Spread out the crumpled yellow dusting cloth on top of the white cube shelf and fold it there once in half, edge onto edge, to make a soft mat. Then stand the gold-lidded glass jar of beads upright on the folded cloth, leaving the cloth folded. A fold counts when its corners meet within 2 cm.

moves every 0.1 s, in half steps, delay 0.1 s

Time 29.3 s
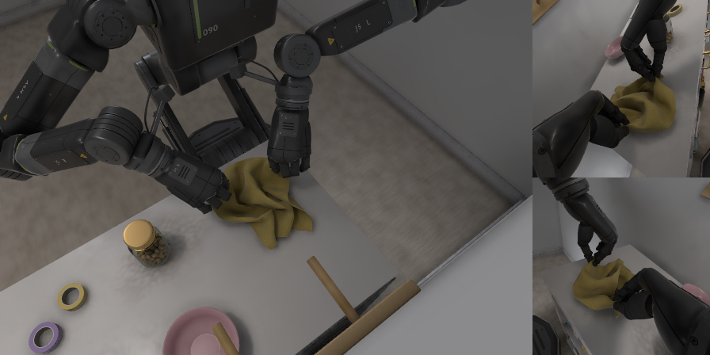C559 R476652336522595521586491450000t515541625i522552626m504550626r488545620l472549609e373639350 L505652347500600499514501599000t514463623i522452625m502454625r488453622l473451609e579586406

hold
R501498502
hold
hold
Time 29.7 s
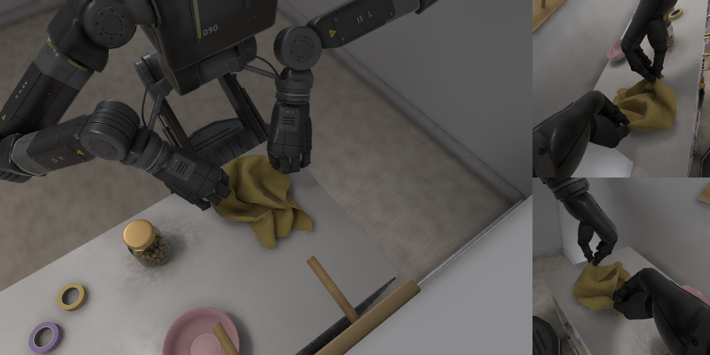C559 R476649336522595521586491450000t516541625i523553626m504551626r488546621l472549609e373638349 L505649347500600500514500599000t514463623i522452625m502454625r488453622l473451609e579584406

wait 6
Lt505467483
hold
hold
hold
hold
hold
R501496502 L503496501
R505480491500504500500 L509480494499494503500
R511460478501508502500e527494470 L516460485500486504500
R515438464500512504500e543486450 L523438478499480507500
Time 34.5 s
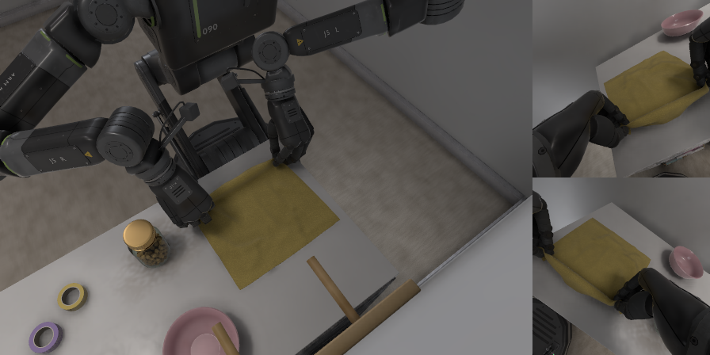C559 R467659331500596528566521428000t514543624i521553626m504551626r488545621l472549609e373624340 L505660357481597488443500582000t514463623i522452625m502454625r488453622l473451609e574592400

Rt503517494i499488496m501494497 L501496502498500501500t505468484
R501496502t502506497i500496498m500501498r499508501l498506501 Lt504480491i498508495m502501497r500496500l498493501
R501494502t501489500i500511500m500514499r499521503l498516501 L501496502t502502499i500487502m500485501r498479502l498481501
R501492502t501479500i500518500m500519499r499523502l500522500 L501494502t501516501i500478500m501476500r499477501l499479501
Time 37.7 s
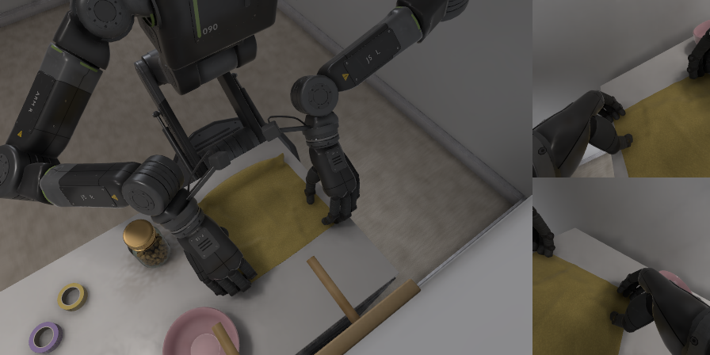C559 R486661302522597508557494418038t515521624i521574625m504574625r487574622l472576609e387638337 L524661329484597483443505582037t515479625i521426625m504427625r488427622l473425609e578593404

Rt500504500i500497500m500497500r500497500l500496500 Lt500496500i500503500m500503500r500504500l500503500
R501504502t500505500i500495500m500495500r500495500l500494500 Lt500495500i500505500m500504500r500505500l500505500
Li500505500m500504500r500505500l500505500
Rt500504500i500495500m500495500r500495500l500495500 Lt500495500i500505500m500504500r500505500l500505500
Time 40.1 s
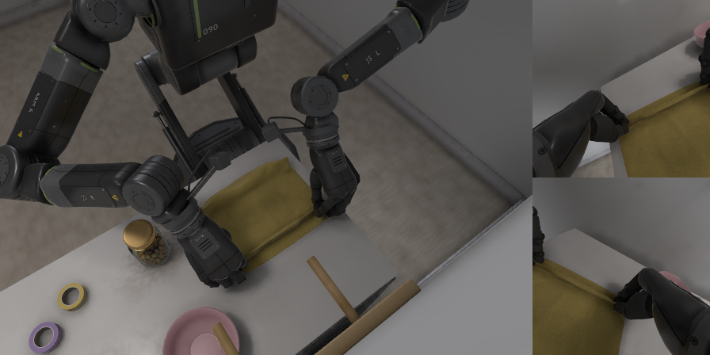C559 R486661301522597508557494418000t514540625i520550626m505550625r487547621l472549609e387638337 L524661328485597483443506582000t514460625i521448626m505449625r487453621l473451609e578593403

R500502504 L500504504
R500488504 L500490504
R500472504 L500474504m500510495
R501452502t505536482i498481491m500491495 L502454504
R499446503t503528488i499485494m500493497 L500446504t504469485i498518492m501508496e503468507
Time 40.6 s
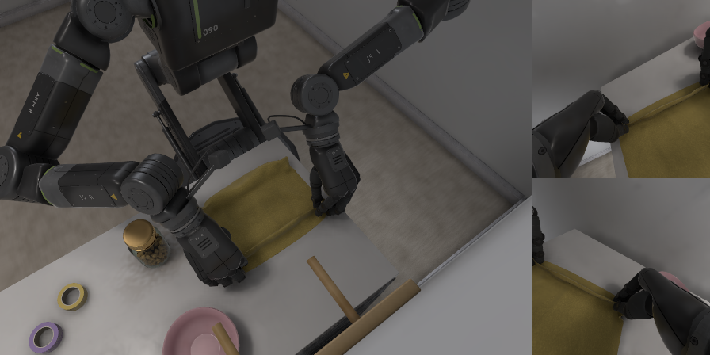C559 R486659302522597509557495418000t514540625i521550626m505550625r487547621l472549609e388637336 L524659328485597483443505582000t514460625i521448626m504449625r487453621l473451609e578592404

R500454504t502521492i499489496m499495498 L500454504t503476491i499514495m501505498e500470504
R501466502 L501466502t503480492i498512495m501505498e502478506
L501482502
R501492502 Lt503480492
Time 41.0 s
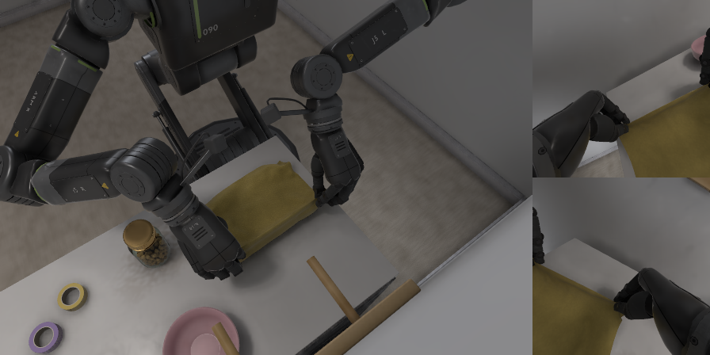C559 R486650302522597508557494418000t514539625i521551626m504550626r487547621l472549609e389634333 L524650329485597483443505582000t514459625i522448626m504449626r487453621l473451609e579586405

hold
hold
R501498502i498488495
hold
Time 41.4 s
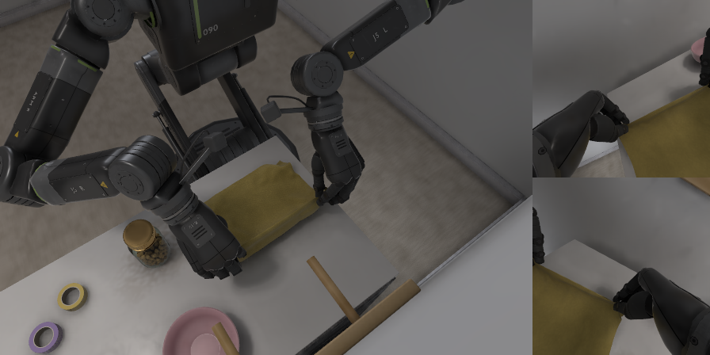C559 R486649302522597508557494418000t514539625i522550626m503549625r487547621l472549609e390634333 L524649329485597483443505582000t514459625i522448626m504449626r487453621l473451609e579586405

hold
hold
hold
hold
hold
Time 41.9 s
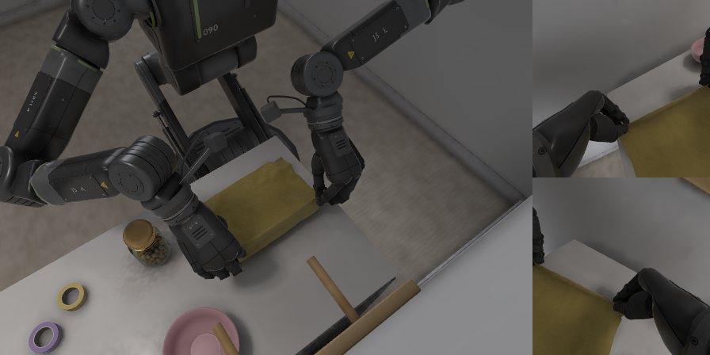C559 R486649302522597509557494418000t514539625i521550625m503549625r487547621l472549609e390634333 L524649329485597483443505582000t514459625i522448626m504449626r487453621l473451609e579586405

L501498502
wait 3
R503478497 L503478497
R505454491501500502500 L505454491501500502500
R507426486 L509426485
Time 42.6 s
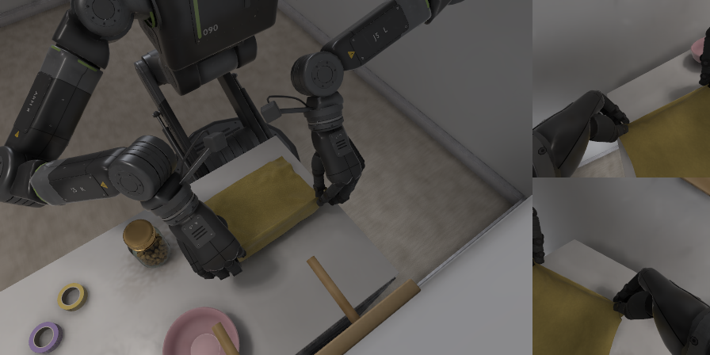C559 R486648301522597509557494418000t514539625i521550625m503549625r487547621l472549609e390633332 L524648328485597483443505582000t514459625i522448626m504448626r487453621l473451609e579585405

R510408481503500503500 L511408480503500501500e495452509
R511398478 L513398478503500503500e490446508
R511394478503502503500 L512396476e488448507
R513394478 L513396478503502501500
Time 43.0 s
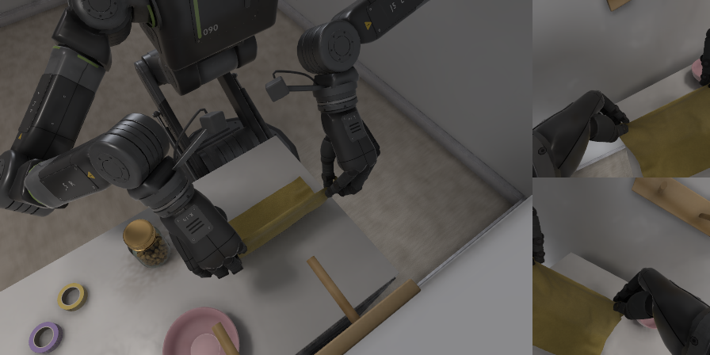C559 R488630297520597510557497418000t514539625i521550625m503549625r487547621l472549609e399627325 L526631324483597485443503582000t514459625i522448626m504448626r487453621l473451609e578576407

R510404481503500503500 L510404481503502501500
R498450501506500504500 L498450501
R483502522506500504500 L483502522501500502500
R474544536507500506500 L473542539t503478492i498514495m501506497
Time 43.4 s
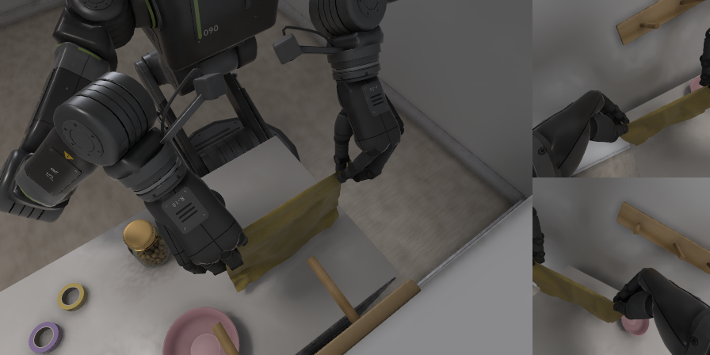C559 R489613294518597514557501418000t514539625i521550625m503549625r487547621l472549609e409618319 L528613320482597487444501583000t514459625i522448626m504448626r487453621l473451609e575569408

R469558545509500505500 L469558547t503480492i498513495e506516500
R468562550509500507500 L467564552e507512501
R467562552509500507500 L466562555e502518495
R466558555509500507500 L466560555e501522491
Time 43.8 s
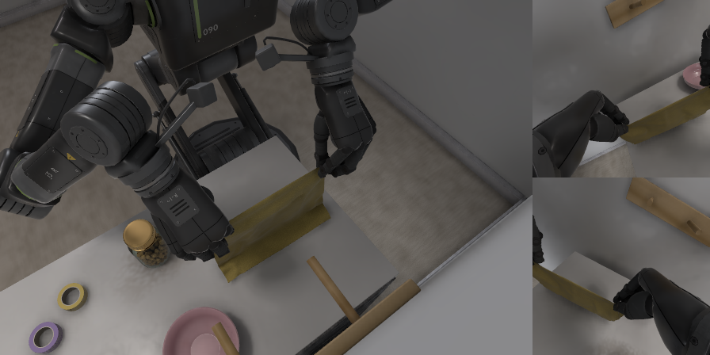C559 R482624302514597519556508418000t514539625i521550625m503549625r487547621l472549609e400623323 L521624329481597487444500583000t514459625i521448626m504448626r487453621l473451609e577571408

R464554555509500505500 L464556555
R463552558509500505500 L462554561
R462548556509500507500 L461548559
R469536547507500506500 L468538550
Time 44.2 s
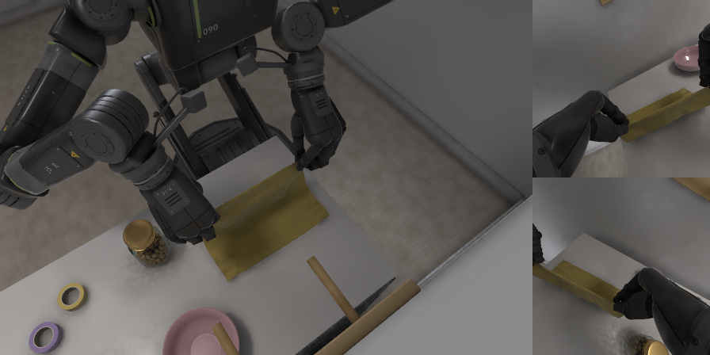C559 R475637314510596525556515418000t514539625i521550625m503549625r487547621l472549609e388626330 L513637341481597487444501583000t514460625i521448626m504448626r487453621l473451609e577576406

R477524535506500504500t503524491i498488495m501494497 L478526537e491504489
R489514522t503522492 L487514522e493500492
Rt503522492m501495498 L497502508502500499500
R501498502i500488495 L501498502
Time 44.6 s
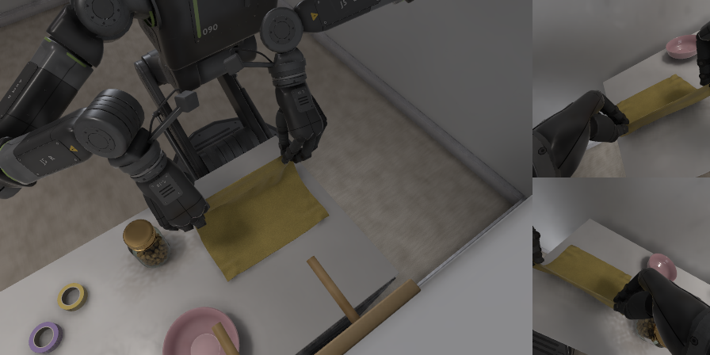C559 R469643322507595529555520419000t514540625i520551626m504549625r487547621l472549609e381626334 L508643349481597487444501583000t514460625i521448626m504448626r487453621l473451609e575578404

hold
hold
Rm500494497
hold
hold
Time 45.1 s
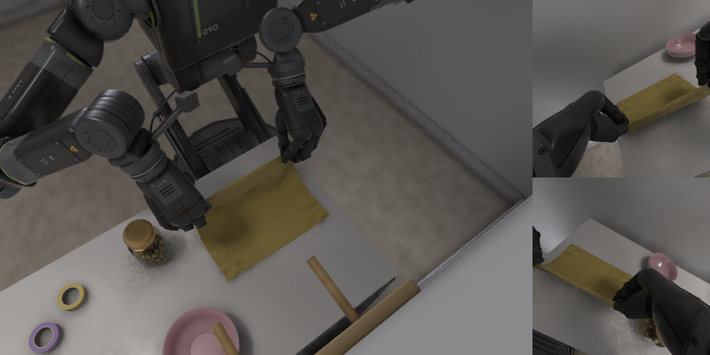C559 R469643322507595529555521419000t515541625i522552626m504550626r487547621l472549609e381626334 L508643348482598488444500583000t514460625i521448626m504448626r487453621l473451609e575578403

R506502493494500496500 L506502493496500500500
R512506482485500491500 L514508481492500497500
R519512473480500487500 L522514469489500494500
R523516465476500484500e483506516 L527518459487500490500
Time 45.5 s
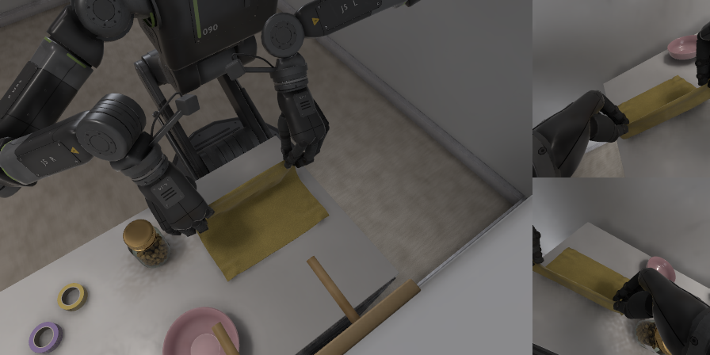C559 R471644319511597523556513418000t515541625i522552626m503550626r487547621l472549609e380626335 L510644345483597484444504583000t514460625i521448626m504448626r487453621l473451609e575579403

R527522459474502483500t502522491i498486494 L530524456487500490500
R528526458476502484500t503526489i497484493m501493496 L530526456488500492500e500520494
R532530457480500487500t503529487i496482493m501492496 L531528455489502494500t504476490i498515494m500507496e500522496
R530530458482500488500t503533484i495481491m502492495 L532530457490502496500t503479492i499513495m500506497e501520497
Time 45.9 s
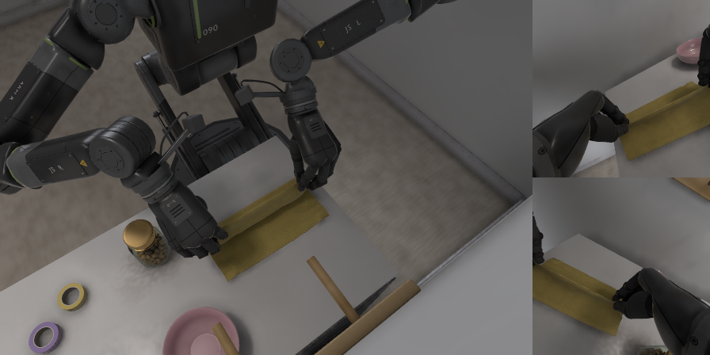C559 R477650309523597507556492417000t516541625i524551626m503549626r487547621l472549609e379629338 L516650335489597476445514582000t513460625i521448626m504448626r487453621l473451609e575583402

R525530466485502489500t504536482i495479490m502490495 L527530465492500497500t504476491i500515494m500507497e500522496
R516526476488502492500t504540479i494478489m501490494 L518524475494500496500t505472488i500517493m501508496
R512526487491500495500t504536482i495479490 L512526487t504474489i498515494
R507522491t503528488i497482493m501492496 L508522493497500499500t503480492i498511495m501507497
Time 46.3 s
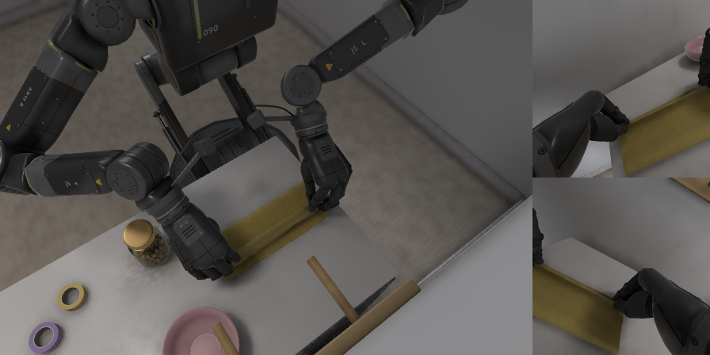C559 R482656301529596497555481418000t515542625i523552626m502549625r487547621l472549609e380636340 L522656328492596472446520582000t514459625i522450626m504448626r487453621l473451609e575588401

R504516498497500499500t502520493i497487495m503496498 L504516498i496510496
Ri498486495m502495498 Li494508497
Rt502521492
Li498510496
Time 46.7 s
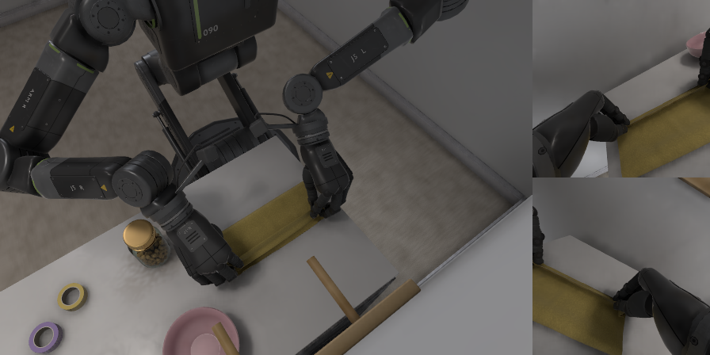C559 R483659301530595496555479419000t515541626i523552626m504549626r487547621l472549609e381638341 L522659327492595471446520581000t512459625i522451625m504447626r487453621l473451609e575591401

hold
hold
Li497510496
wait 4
R501496502t500514495i497493497m500500499r499506502l498505502 L501496502t505485494i499507497m500505497r500497501l499498500
R501494502t499489501i500514502m500521502r498522504l495520503 L501494502t504500498i500495500m500494498r500492500l498490501
R501492502t500467501i501537501m500537502r498542502l498538500 L501492502t504515500i499483501m500488499r500482501l499479501
R499492503t501460500i500540499m501537500r501540499l503536496 Lt504519500i500479501m500484500r500479501l500482500
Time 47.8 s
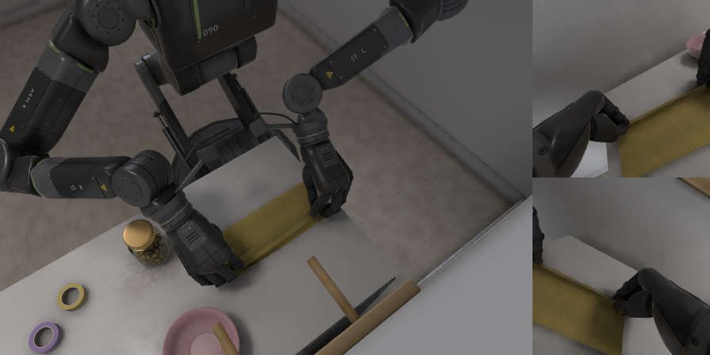C559 R483659301530595496555479419000t515541625i523555627m503555627r486556624l469557612e381638341 L522659327492595471446520581000t511460624i522451625m504446626r487450622l472447610e575590401

R499492503t500467498i498527497m501522498r502525497l504524494 L500494504t502518500i499482499m500487500r501487500l501490499
R501488502i497512497m501513497r502511497l502512495 L500488504t500508500i500490499r500492499l501493499
R502470504l501506498 L501470502i500497499m500497500r500496499
R500450504i499502500 L503450501e501464508
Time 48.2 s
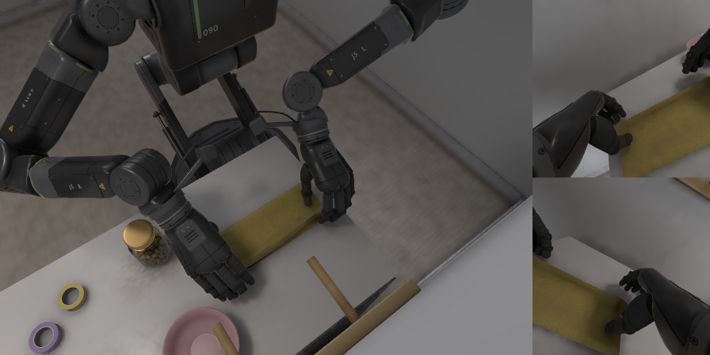C559 R483657300530595495555479419080t515499625i522595626m504593626r487596622l471595607e381637341 L522658327492595471446520581034t515478624i521429626m504429625r488430622l472429610e575590401

R495436504 L507436508e507454517
R489430505502498504500 L519430514e512456525
R477430507501490513500 L540430525e530456546
R465430510499484520500 L557430535
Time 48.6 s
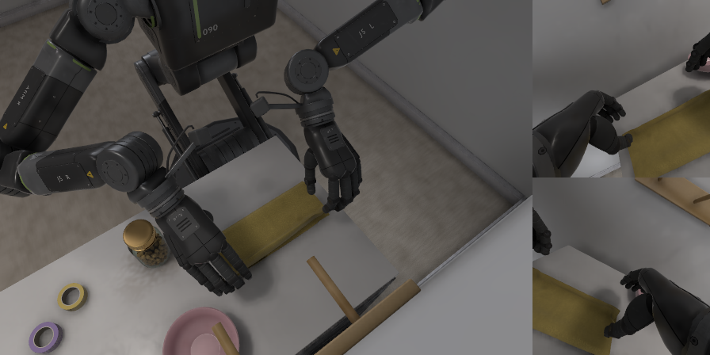C559 R482646301529596496555480419085t515497625i521597626m504596625r487597621l472598606e381632337 L524646328492595471446520581035t515479624i521429625m504428625r488428621l472426609e577581405

R456430514501480523500 L569428543
R447436517501480523500 L572430544
R430452518500482522500 L568438539e537470580
R417472519501486519500 L557452535e527476573
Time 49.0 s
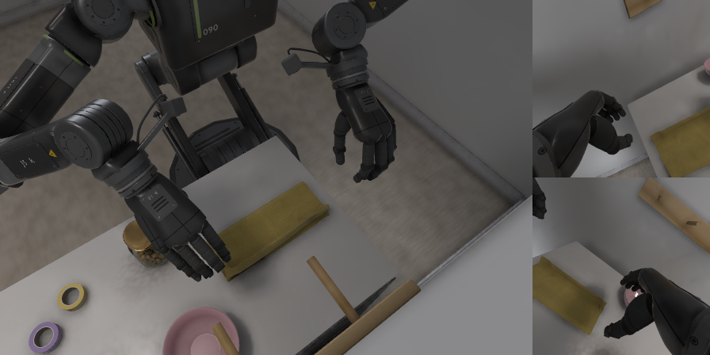C559 R472632303514599499568489427085t515497625i521597626m504596625r487597621l472597606e379621334 L538631336492595471446520581035t515479624i521429625m504428625r488428621l472426609e587574421

R427490517501492513500 L536470526
R443500514500494506500 L524482516
R458504513500494506500e443358562 L517488510
R461502511500496506500e463350563 L517490510
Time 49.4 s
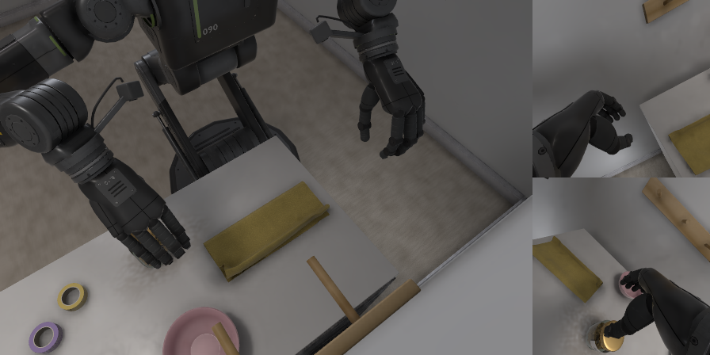C559 R457629306505600500574496432085t515497625i521597626m504596625r487597621l472597606e363602344 L546624341492595471446520581035t515479624i521429625m504428625r488428621l472426609e591571432

R460502512500498504500 L517490510
R455502512500498504500 L517490510
R465500510501498502500 L510490509
L505494507
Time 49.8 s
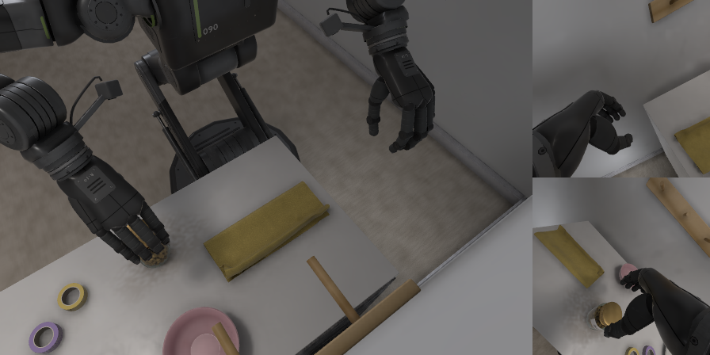C559 R448630308500600499576499434085t515497625i521597626m504596625r487597621l472597606e358577357 L550623343492595471446520581035t515479624i521429625m504428625r488428621l472426609e592571436

hold
R500498500
hold
Rt500499500m500499500r500499500l500501500 Lt500498500
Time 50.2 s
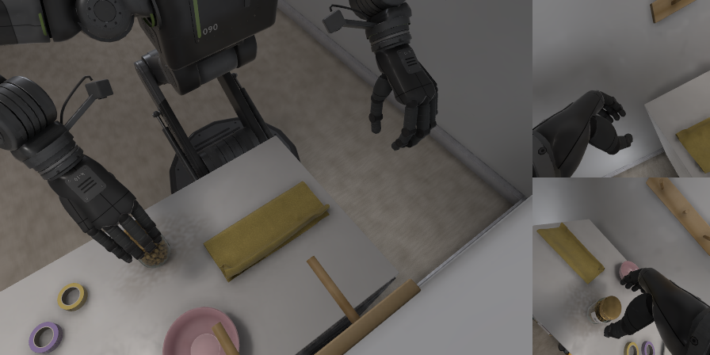C559 R446630309501600500576500435085t515497625i521597626m504596625r487597621l472597606e357574359 L550622343492595471446520581035t515479624i521429625m504428625r488428621l472426609e593571437

R515498500500502500500t500505500i500495500m500494500r500493500l500497502 L490502497t500496500i500501500m500501500r500501500l500501500
R537500496500506500500t500511500i500489500m500488500r500488500l500491503 L477512486502500504500t500492499i500503500m500502500
R545502493500508500500i500489500m500488500r500488500l500490503 L473516481504500505500t500498500i500501500m500501500r500501500
R535500490499508498500t500509500i500489500m500488500r500488500l500491502 L478514483504500505500t500502500
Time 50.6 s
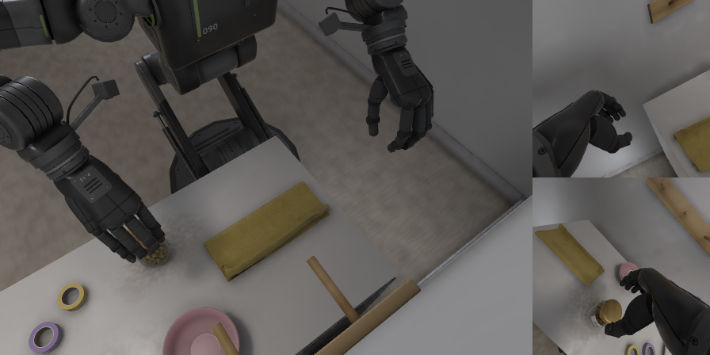C559 R449630308500600500575500433074t515502625i521591626m504590625r487590621l472593608e358579355 L548623342491595471446519582030t515474624i521430625m504429625r488428621l472426609e592571434

R525498492499506498500t500510500i500489500m500488500r500488500l500489501e525636451 L481508490
R524498497499506498500t500509500i500489500m500488500r500488500l500488500e546662449 L483506494501500502500e490496480
R527498498499506498500t500509500m500495500r500495500l500490500e555626454 L484506493502498504500
R527498498t500509500i500494500m500497500r500497500l500497500e550576465 L485508491
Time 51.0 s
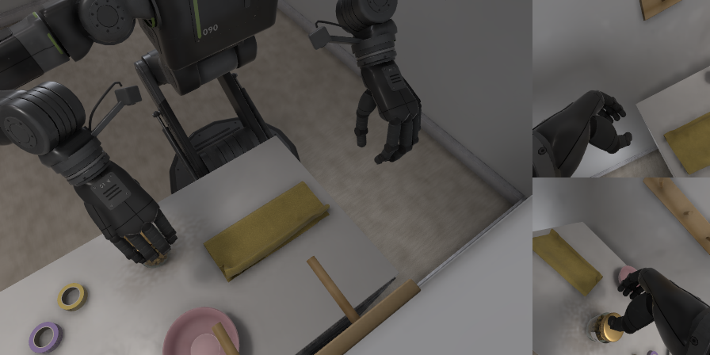C559 R455631306502600500571499430046t515514625i521576626m504574625r487574622l472578610e364606344 L543626339489596474445516582031t515476624i521430625m504429625r488429621l472427609e590571429

R529500497498504501500t500505499i500495499m500497500l501498500e544544469 L483512490503500503500
R546502492497510499500t500500499i500498500m500499500 L469518482504500505500
R568512487499516498500t500503499i500498500r500499500 L455532473506500509500
R576526484499514498500t501513498i500494499m500498499 L450544468506500509500e473516444
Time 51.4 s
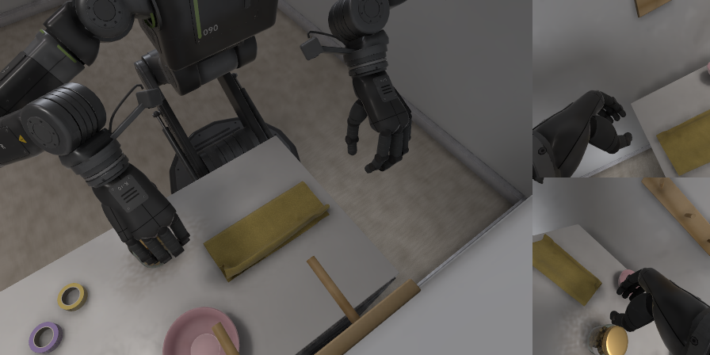C559 R462632304503600499567498426034t515521624i521570625m505570625r487571621l473574609e376619336 L539629336486596476444513582031t515476624i521430625m504429625r488429621l472427609e587572423

R569538485499512498500t500502500i500501500m499500500 L456552472505500507500
R558550489499510498500 L461556477504500505500
R553556492499508498500 L464558480502500506500
R543554494499506498500i500501500 L472554485502500504500
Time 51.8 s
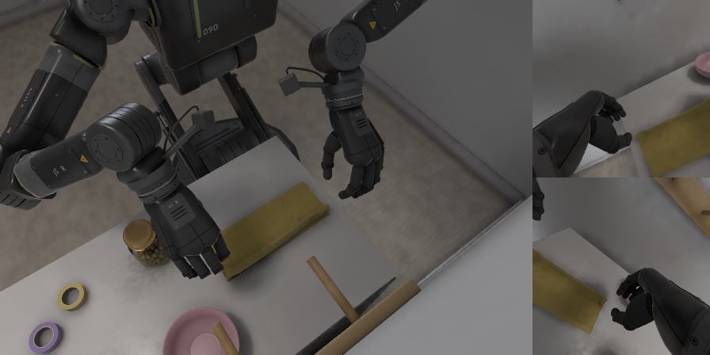C559 R477640301504600500560497420029t515526624i521570625m504570625r487571621l473573609e391629330 L529640329482596480444506582032t515476624i521430625m504429625r488429621l472427609e582577411

R531546496499506498500 L481548490502500504500e485528474
R519542499 L489544494501500502500
R509542501 L493542499
R503540501 L498540501
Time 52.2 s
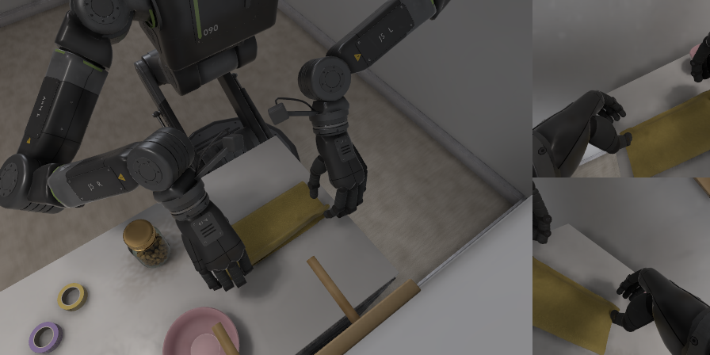C559 R484651299505600500557497418032t515524624i521570625m504570625r487571621l473573609e397636330 L524651326479596482444503582032t515476624i521430625m504429625r488429621l472427609e579584406

R501538502 L501536502
R501524502 L501522502
L499508503
hold
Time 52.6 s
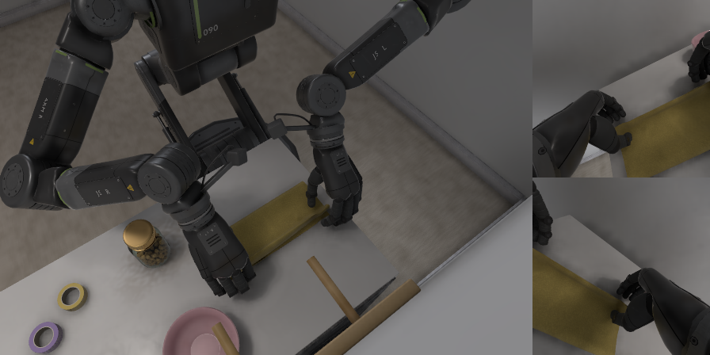C559 R485659299505600499557497418032t515524624i521570625m504570625r487571621l473573609e395638333 L524659326479596482444503583032t515476624i521430625m504429625r488429621l472427609e578590404

hold
Rt500503500i500496500m500496500r500496500l500496500 L501498502t500496500i500504500m500504500r500504500l500504500
Ri500495500m500495500r500495500 Lm500505500r500505500l500505500
Rt500503500i500495500m500495500r500495500l500496500 Lt500496500i500504500m500505500r500505500l500505500
Rt500503500i500495500m500495500r500495500l500495500 Lt500496500i500504500m500505500r500505500l500505500
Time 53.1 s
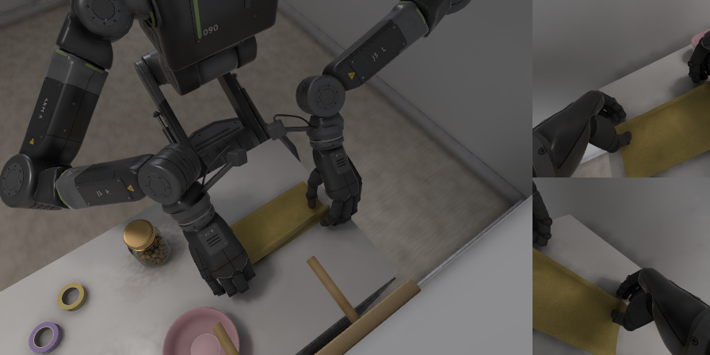C559 R485659299505600499557497418027t515526624i521567625m504567625r487567621l473570609e395638333 L524659326479596482444504582026t515474624i521433625m504433625r488432621l472430609e578590404

Ri500495500m500495500r500495500l500495500 Li500504500m500505500r500505500l500505500
Rt500503500i500495500m500495500r500495500l500495500 Lt500496500i500504500m500505500r500505500l500506500
Rt500503500i500495500m500495500r500495500l500494500 Lt500497500i500505500m500505500r500505500l500506500
Rt500503500i500495500m500495500r500495500l500494500 Lt500496500i500505500m500505500r500505500l501506500
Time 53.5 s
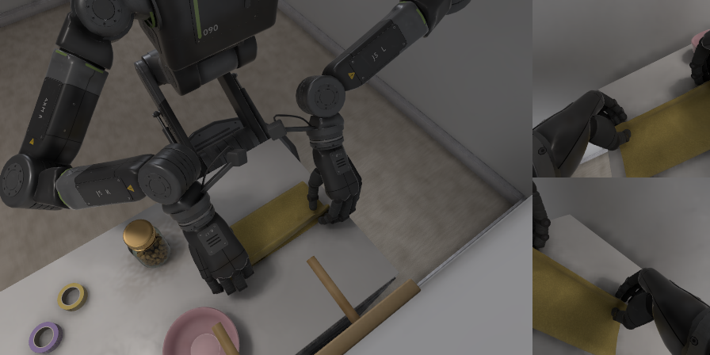C559 R485659299505600499557497418018t515529624i521561625m504561625r487561622l473564610e395638333 L524659326479596482444504582016t515469624i521438625m504439625r488438621l472437609e578590404

Rt500503500i500495500m500495500r500495500l500494500 Lt500496500i500505500m500505500r500505500l501506500
Rt500504500i500495500m500495500r500495500l500494500 Lt500496500i500505500m500505500r500505500l500506500
Rt500504500i500494500m500495500r500495500l500494500 Lt500496500i500505500m500505500r500505500l500506500
Rt500504501i500494500m500494500r500495500l500494500 Lt500496500i500505500m500505500r500505500l500506500
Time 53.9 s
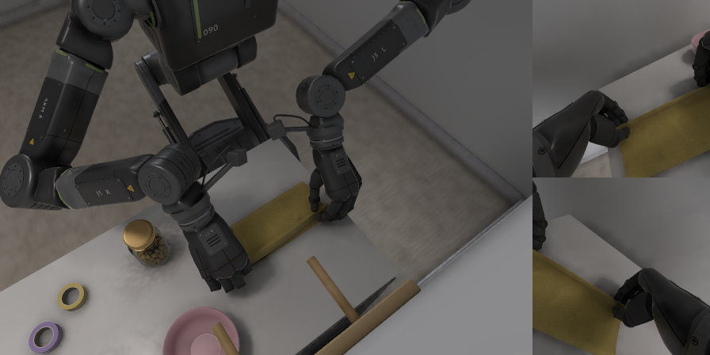C559 R485659299505600499557497418007t515533624i521555626m504555625r487555622l472556610e395638333 L524659326479596482444504582005t515465624i521444625m504445625r488445622l472444609e578590404

Rt500504501i500494499m500494500r500495500l500494499 Lt500496500i500505500m500506500r500505500l500505500
Rt500505500i500495499r500495500 Lt499496500i500506499m500505500r500505500
Rt500508500 Lt500494500i500506498
Rt500509499 Lt500493499
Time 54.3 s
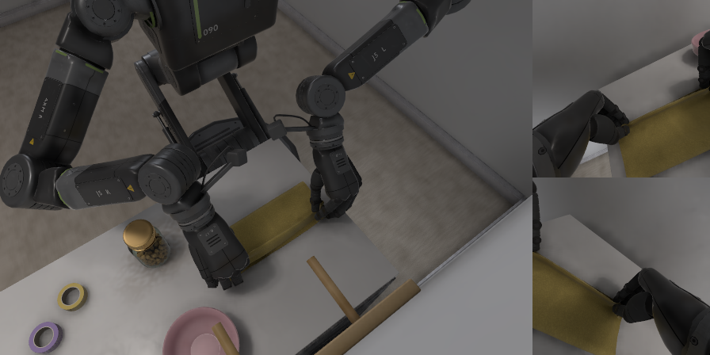C559 R485659299505600499557497418000t515536625i521550626m503548626r487548622l472549609e395638333 L524659326479596482444504582000t515462625i521448626m504451626r487451622l472451610e578590404

Rt501515495i499492497m501496498 Lt501486495i499508497m501505497
Rt503529487i498484493m501492495 Lt503473488i498515494m501509495
Rt505540478i497478489m502488493 Lt505462480i497522490m501512493
Lt505462480m501513493
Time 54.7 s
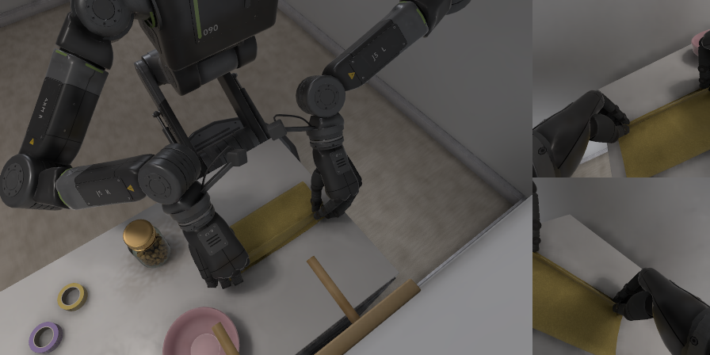C559 R485659299505600499557497418000t514537626i521549625m503548626r487547622l472549609e395638333 L524659326479596482444504582000t515461625i523450626m504451627r488453622l472451610e578590404

hold
Lt505463480
R500490504 L500490504i497522489
R495472509 L496472510e499478503
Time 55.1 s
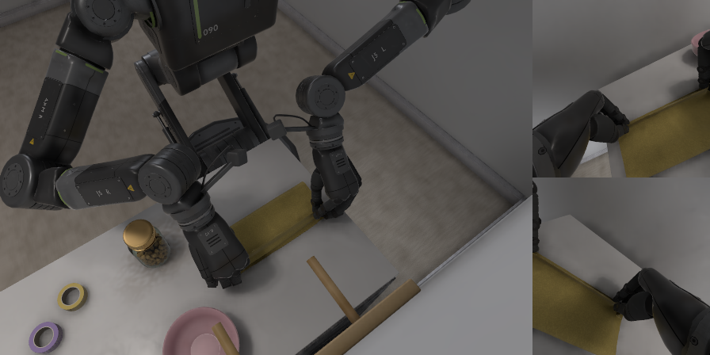C559 R485659299505600499557497418000t514539625i522549625m502547625r487547622l472549609e395638333 L524659326479596482444504583000t515460625i521450625m506451627r488453622l472451610e578590404

R488456518 L490456519e500468506
R480452532 L482452531503500501500e501468508
R470456544503500503500 L473458545503500503500e501472508
R462462556506500504500 L463464558506500504500e498474505
